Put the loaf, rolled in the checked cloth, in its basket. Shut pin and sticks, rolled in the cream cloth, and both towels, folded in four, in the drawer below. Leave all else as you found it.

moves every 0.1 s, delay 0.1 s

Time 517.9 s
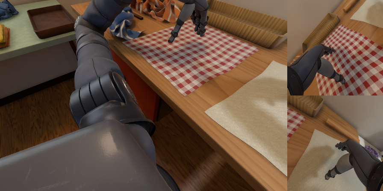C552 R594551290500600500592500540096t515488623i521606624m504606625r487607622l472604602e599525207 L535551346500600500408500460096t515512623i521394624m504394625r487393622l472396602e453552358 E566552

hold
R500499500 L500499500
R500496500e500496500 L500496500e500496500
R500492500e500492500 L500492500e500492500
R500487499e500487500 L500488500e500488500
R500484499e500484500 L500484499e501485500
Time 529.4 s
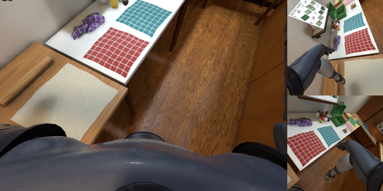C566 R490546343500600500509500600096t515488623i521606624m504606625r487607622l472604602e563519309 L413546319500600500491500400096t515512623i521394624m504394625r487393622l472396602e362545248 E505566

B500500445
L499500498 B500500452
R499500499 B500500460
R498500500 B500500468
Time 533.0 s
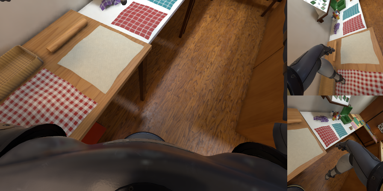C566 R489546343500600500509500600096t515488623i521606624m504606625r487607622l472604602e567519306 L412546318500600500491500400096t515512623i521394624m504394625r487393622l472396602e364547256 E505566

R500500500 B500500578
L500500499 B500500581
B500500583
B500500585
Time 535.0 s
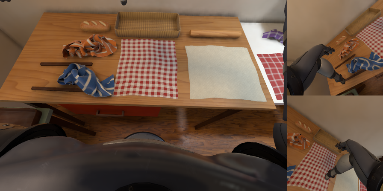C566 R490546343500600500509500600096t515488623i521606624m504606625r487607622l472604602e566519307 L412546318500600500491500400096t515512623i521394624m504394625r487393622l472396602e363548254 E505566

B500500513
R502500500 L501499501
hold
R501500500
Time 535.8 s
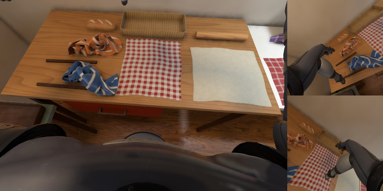C566 R490546343500600500509500600096t515488623i521606624m504606625r487607622l472604602e565519307 L412546318500600500491500400096t515512623i521394624m504394625r487393622l472396602e363547252 E505566

hold
E501499
E510485
E526463
E539445
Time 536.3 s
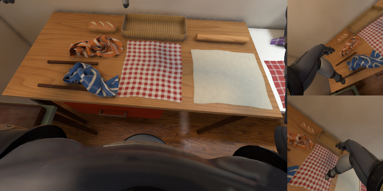C565 R492546343500600500511500599096t515488623i521606624m504606625r487607622l472604602e566520305 L414546319500600500489500401096t515512623i521394624m504394625r487393622l472396602e363547254 E506564

E539445
hold
hold
hold
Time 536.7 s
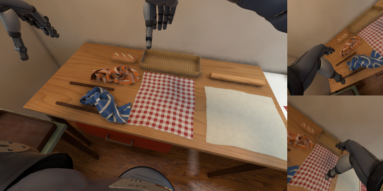C553 R508551340500600500525500597096t515488623i521606624m504606625r487607622l472604602e576524292 L428551328500600500475500403096t515512623i521394624m504394625r487393622l472396602e368552270 E514553

hold
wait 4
R499501499499500502500
R496503498498500505500
R493506496496500510500e507506500
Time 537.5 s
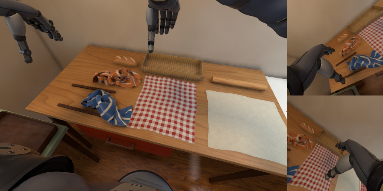C552 R509551340499600499526501597096t515488623i521606624m504606625r487607622l472604602e577525292 L429551328500600500474500403096t515512623i521394624m504394625r487393622l472396602e368552271 E515552

R490508493494501515500e511509500
R488509490492501519500e514513500
R484509487490502524500e516517500
R482506484487503528500e519521499
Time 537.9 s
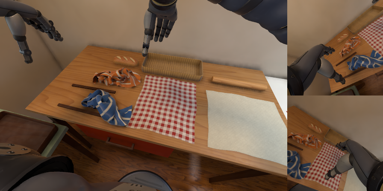C552 R504554337479597491525514596096t515488623i521606624m504606625r487607622l472604602e581529292 L429551328500600500474500403096t515512623i521394624m504394625r487393622l472396602e368552272 E515552

R481501481483505532500e520523498
R481495478480507536500e523526496
R483488477476509539500e525529494
R487480476471511541500e527531491
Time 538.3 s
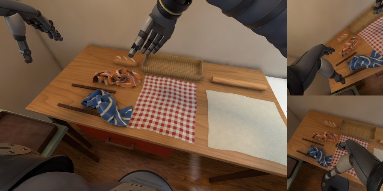C553 R494554328437574474518546587096t515488623i521606624m504606625r487607622l472604602e590538291 L429551328500600500474500403096t515512623i521394624m504394625r487393622l472396602e368552271 E515552

R493471477466512542500e528532488
R502462481461513544500e528536485
R512456486457514545500e529538481
R524454492452514544500e529538477
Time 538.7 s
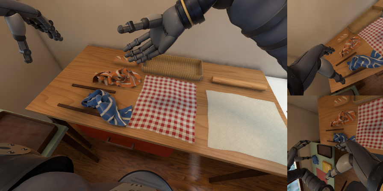C552 R489540319405508469490584554096t515488623i521606624m504606625r487607622l472604602e601552286 L429551328500600500474500403096t515512623i521394624m504394625r487393622l472396602e368552271 E515552

R536453500447512544500e527537474
R548457508444511545500e527537469
R558466515441509545500e526535465
R565478520439506545500e525533461
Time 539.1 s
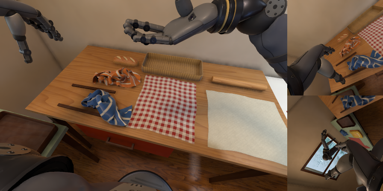C552 R504518320421439510438579495096t515488623i521606624m504606625r487607622l472604602e613567275 L429551328500600500474500403096t515512623i521394624m504394625r487393622l472396602e368552271 E515552

R570491523439504545500
R571505524439503545500
R570520523439502546500
R565534520441502546500
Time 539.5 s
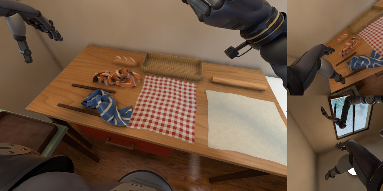C552 R534513332468442574408501461096t515488623i521606624m504606625r487607622l472604602e623578258 L429551328500600500474500403096t515512623i521394624m504394625r487393622l472396602e368552272 E515552

R558546515444504544500
R551556510449507540500
R543563506454511534500e505513466
R536569501458513527500e501514471
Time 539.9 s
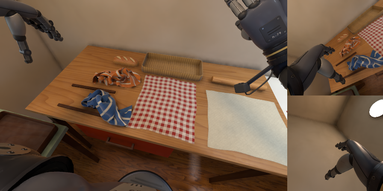C552 R560534339492505600432427498096t515488623i521606624m504606625r487607622l472604602e629583239 L429551328500600500474500403096t515512623i521394624m504394625r487393622l472396602e368552272 E515552

R530573496462514519500e499514475
R525573489464514513500e497514479
R519572481465512509500e497513480
R514568474467509506500e497511481
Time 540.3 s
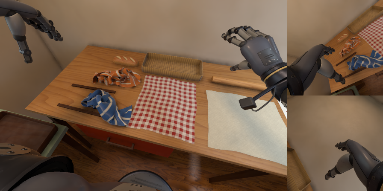C552 R574566337500558582462424554096t515488623i521606624m504606625r487607622l472604602e629589228 L429551328500600500474500403096t515512623i521394624m504394625r487393622l472396602e368552271 E515552

R511563469469508505500e497509481
R507556465470507504500e498507483
R505549463472505503500e497506485
R503542463475503502500e497505487
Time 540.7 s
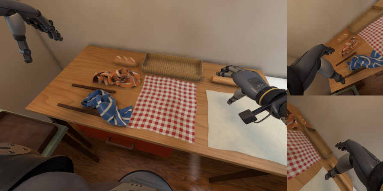C552 R579594323502588547476455586096t515488623i521606624m504606625r487607622l472604602e628593220 L429551328500600500474500403096t515512623i521394624m504394625r487393622l472396602e368552272 E515552

R502535465478502501500e498504488
R501528468481501501500e498503490
R500522472484501500500e498502492
R500517476487500500500e498501494
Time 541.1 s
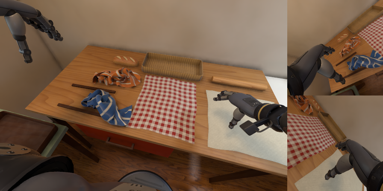C552 R580610307500599516480484597096t515488623i521606624m504606625r487607622l472604602e627595214 L429551328500600500474500403096t515512623i521394624m504394625r487393622l472396602e368552271 E515552

R500512482490500500500e499501495
R500507488493500500500e500501498
R500503494
hold
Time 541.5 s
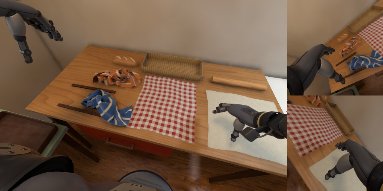C552 R580616298500600501480499598096t515488623i521606624m504606625r487607622l472604602e626596211 L429551328500600500474500403096t515512623i521394624m504394625r487393622l472396602e368552272 E515552

hold
hold
L499500502500500499500
L498500509501499497500
L495500519503498494500
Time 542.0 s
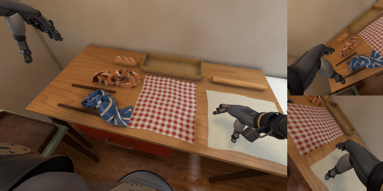C552 R580616298500600500480500598096t515488623i521606624m504606625r487607622l472604602e626596211 L428551329500600500474500403096t515512623i521394624m504394625r487393622l472396602e368552272 E515552

L491502530504497490500e504521509
L487505541505495487500e507531514
L485510551505494486500e510534517
L485518560506493486500e514536520
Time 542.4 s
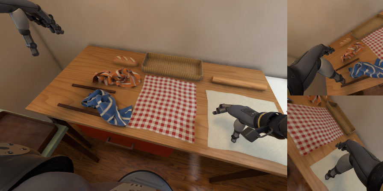C552 R580616298500600500480500598096t515488623i521606624m504606625r487607622l472604602e626596211 L425551341514599505479508403096t515512623i521394624m504394625r487393622l472396602e370560275 E515552

L486527567506492487500e520540525
L490537571505492489500e526542529
L497546574504493491500e533541532
L508555574503494495500e538537533
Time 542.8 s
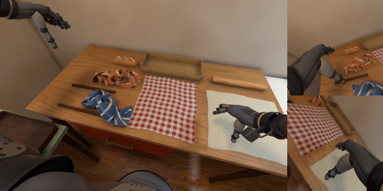C552 R580616298500600500480500598096t515488623i521606624m504606625r487607622l472604602e627596211 L420562368531594515492518402096t515512623i521394624m504394625r487393622l472396602e378576285 E515552

L520561571503495499500e543532534
L533563565502497504500e547528533
L544561558502500507500e550522532
L552555550503503510500e550516529
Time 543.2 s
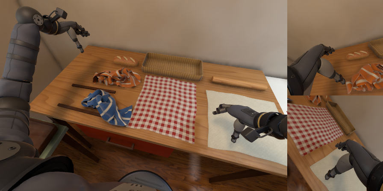C552 R580616298500600500480500598096t515488623i521606624m504606625r487607622l472604602e627596211 L428587398533592519499520402096t515512623i521394624m504394625r487393622l472396602e396590299 E515552

L556547541504504512500e549510526
L556538532504505513500e546506522
L553530524505506513500
L547522518505506512500
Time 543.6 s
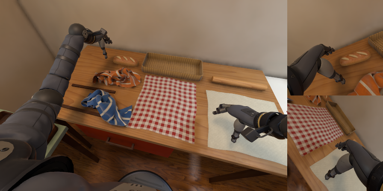C553 R580616298500600500480500598096t515488623i521606624m504606625r487607622l472604602e626596211 L450607416519596520489523403096t515512623i521394624m504394625r487393622l472396602e416594311 E515552

L537515513504505510500
L526509508503504507500
L514504504502503504500
L505501501
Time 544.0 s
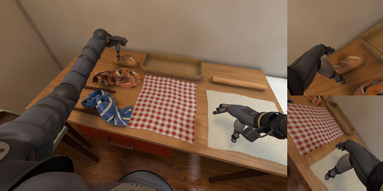C553 R579616298500600500480500598096t515488623i521606624m504606625r487607622l472604602e626595211 L465615423507597524478525406096t515512623i521394624m504394625r487393622l472396602e428594316 E515552

hold
hold
hold
L500503502t500499500i500501500m500501500r500501500l500501500
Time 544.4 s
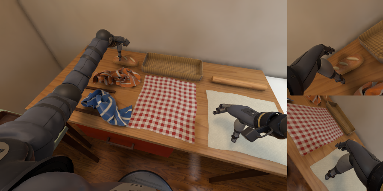C552 R580616298500600500480500598096t515488623i521606624m504606625r487607622l472604602e627596211 L467615423506597525477526406096t515512623i521394624m504394625r487393622l472396602e429594316 E515552

L501507505499500500500t500497501i500503501m500503500r500503500l500502501
L502512507t500487503i500507502m500506500
L503515509498499500500t500496501i500504501m500504500r500504500l500501501
L503519509498499500500t500496501i500503501m500499500l500502501
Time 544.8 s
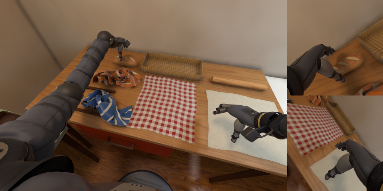C552 R580616298500600500480500598096t515488623i521606624m504606625r487607622l472604602e627595211 L467619425506597524477525406091t515505625i521399626m504398625r488396622l472397603e431593317 E515552

L503520509498500501500t500493501i500504501m500501501r500504500l500503502
L501522506498500501500t500498500i500501500m500502500
L501520505t500488501i500506501m500506500l500502501
L500521503t500504499i500498499m500499499
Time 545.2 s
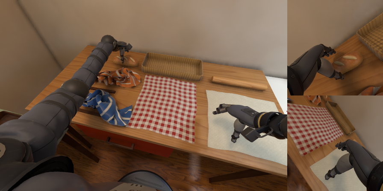C552 R579616298500600500480500598096t515488623i521606624m504606625r487607622l472604602e626595211 L468627428505598521477521405084t515500626i521403626m504400626r488400622l472400605e437591319 E515552

L501519502500500500500t500493500i500503500m500502500
L500516501t500508499i500497499m500501500
L500511500i500498499m500501500
L500505500t500508499
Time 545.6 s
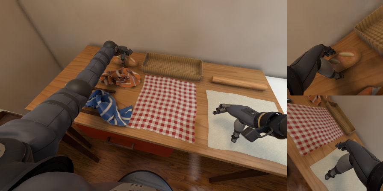C552 R580616298500600500480500598096t515488623i521606624m504606625r487607622l472604602e626595211 L468635429505598520477521405082t515500626i521403626m504402625r488401622l472401605e440591319 E515552

hold
Lt500501499
hold
Lt500498500i500504500m500504500r500504500
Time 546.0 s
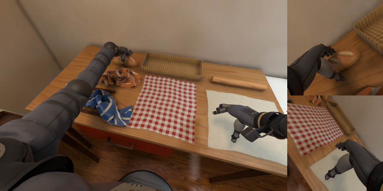C552 R580616298500600500480500598096t515488623i521606624m504606625r487607622l472604602e627595211 L468636429505598521477521405088t515505625i521402625m504401625r488401622l472401605e440591319 E515552

Lt500489500i500512500m500512500r500512500l500506503
Lt500488500i500512500m500512500r500512500
Lt500489500i500512500m500512500r500512500l500507503
Lt500491500i500499500m500505500r500505500l500511502
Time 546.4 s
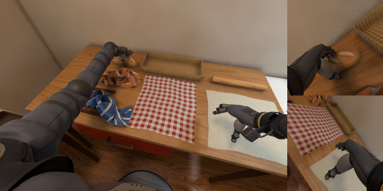C552 R580616298500600500480500598096t515488623i521606624m504606625r487607622l472604602e627595211 L468636429505598521477521405066t515494625i521413625m504413625r488412622l472406608e440591319 E515552

Lt500496500i500496500m500505500r500505500l500510501
Lt500497500m500501500l500505500
Lt500499500i500504500r500504500l500503500
Lt500494500i500508500m500502500
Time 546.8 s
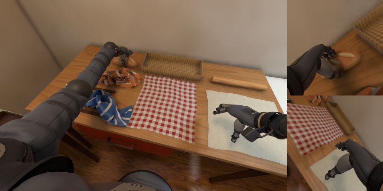C552 R580616298500600500480500598096t515488623i521606624m504606625r487607622l472604602e626596211 L468635429505598521477521405061t515490625i521411625m504416625r488418622l472417609e440591319 E515552

Lt500491500i500508500m500503500r500501500
Lt500492499r500501500
Lt500491499i500505500m500505499l500502500
Lt500491499i500506500r500502500l500503500
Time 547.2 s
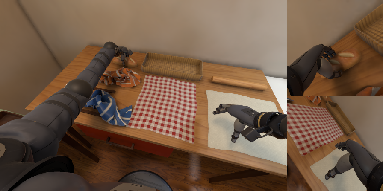C552 R580616298500600500480500598096t515488623i521606624m504606625r487607622l472604602e626596211 L468636429505598521477521405056t516488625i521416625m504417626r488419622l472419609e440591319 E515552

Lm500506499
Lt499491499i500506499l500502500
Lt499490499r500502500
hold
hold
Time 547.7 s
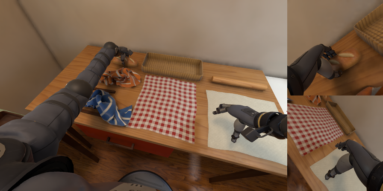C552 R580616298500600500480500598096t515488623i521606624m504606625r487607622l472604602e626595211 L468636429505598520477521405053t515487624i521419625m504419625r488420622l472422609e440591319 E515552

L500493499
L501485499t501489499i500505500m500505500r500502500l500501500
L502475498
L503469496
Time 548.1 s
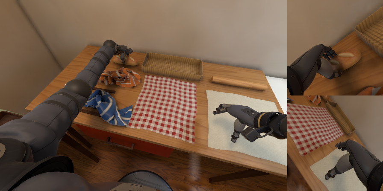C553 R580616298500600500480500598096t515488623i521606624m504606625r487607622l472604602e627595211 L468632429505598520477521405051t515486624i521419625m504420625r488421622l472423609e439591319 E515552

L505470493
L507474489
L512478483t500490499i500505500r500502499l500501500
L516480478
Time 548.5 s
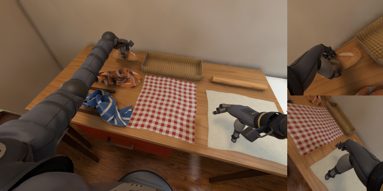C553 R580616298500600500480500598096t515488623i521606624m504606625r487607622l472604602e627595211 L471620425505598521477521405050t515485624i521420625m504421626r488422622l472423609e436591319 E515552

L520483473t500489499i500506500m500505499l500502500
L522485469499501500500
L523490468
L522494470
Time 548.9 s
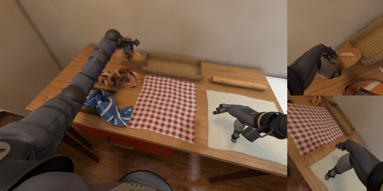C552 R580616298500600500480500598096t515488623i521606624m504606625r487607622l472604602e626596211 L480613413505598520477521405049t515485624i521421626m504421625r487423621l472425609e433596315 E515552

L521498471t499491499i500504499
L521500471t499493499
L521501471t499494499i500503499m500503499
L521501471i500502500
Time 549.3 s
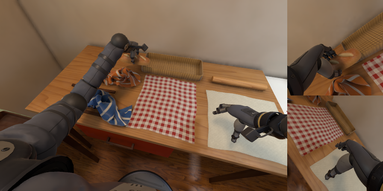C553 R580616298500600500480500598096t515488623i521606624m504606625r487607622l472604602e627595211 L489612401505598520477521405049t515485624i521421625m504422625r487423621l472425609e433602312 E515552

L521501471r500500501
L521501470t500491499i499503500e503509493
L521502470t500490499i499504500m500504500r500501500e504508493
L521503470
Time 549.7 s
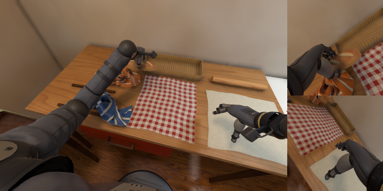C553 R580616298500600500480500598096t515488623i521606624m504606625r487607622l472604602e626596211 L498613388505598520477521405049t515485624i521421625m504422625r487422622l472425609e435607308 E515552

L522503470i500505500
L521503470t500492499i500504500l500501500
R500500500 L521503470t500493500i500503500
L520503470t500495500i500502500m501503499
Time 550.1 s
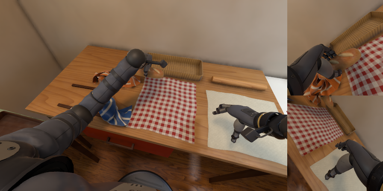C552 R579616298500600500480500598096t515488623i521606624m504606625r487607622l472604602e626596211 L506615376505598520477521405048t515485624i521421626m504422626r487423621l472426609e438611305 E515552

L520504470t500496500
L519504470t500497499i500501499
L519504470i500501500
L518504471m500502500
